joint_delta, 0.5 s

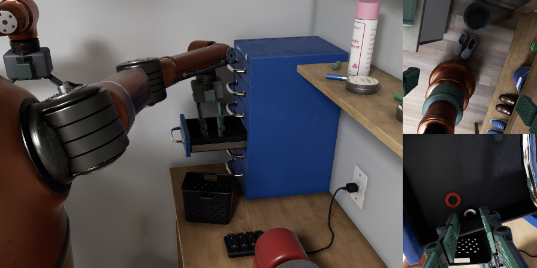R joints 79 22 100 39 97 84 -46, 706 -540 241, -3 -11 -99, 0 -99 11, 35. L joints 94 29 -67 101 98 -95 91, 507 -65 408, 0 0 -100, 0 -100 0, 138. Torso joints 603. Camera -489 -337 823, 89 -12 -44, -14 -99 -2

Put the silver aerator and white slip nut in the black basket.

R475516509455507475522500
